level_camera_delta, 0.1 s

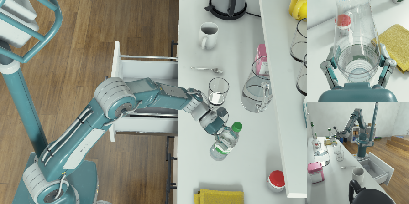R 275 1316 767, 69 33 -65, -66 -10 -75, 55. Base. Camera 1698, 1 81 58, 100 -1 0

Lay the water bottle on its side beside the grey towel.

R480499522506500518495
